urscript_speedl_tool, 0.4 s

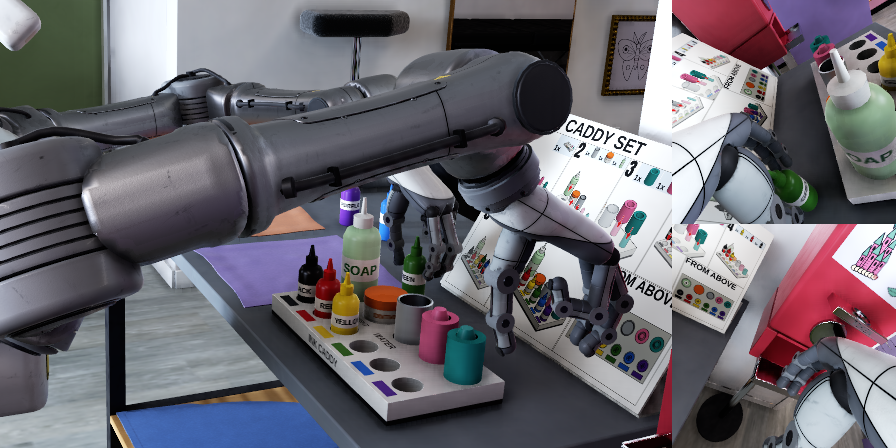R 200 341 778, 0 100 0, 98 0 19, 56, tips 13 15 134, 25 86 135, 7 87 135, -11 44 71. L 138 467 1295, 0 100 0, -72 0 69, 45, tips 14 -20 134, 25 -81 135, 6 -82 135, -11 -44 71. Base. Camera 525, 2 31 95, 100 -6 0

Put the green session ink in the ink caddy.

speedl(in_tool([0.000, 0.000, 0.000, 0.00, 0.00, 0.00]), a=5) # right
rq_move(117) # right
set_thumb([0.000, 0.000, 0.000]) # right
set_index([0.000, 0.000, 0.000]) # right
set_middle([0.000, 0.000, 0.000]) # right
set_ring([0.000, 0.000, 0.000]) # right
speedl(in_tool([0.000, 0.000, 0.000, 0.00, 0.00, 0.00]), a=5) # left
rq_move(181) # left
set_thumb([0.003, -0.013, 0.000]) # left
set_index([0.000, 0.018, 0.000]) # left
set_middle([0.000, 0.018, 0.000]) # left
set_ring([0.000, 0.000, 0.000]) # left
set_base([0.000, 0.000, 0.000])
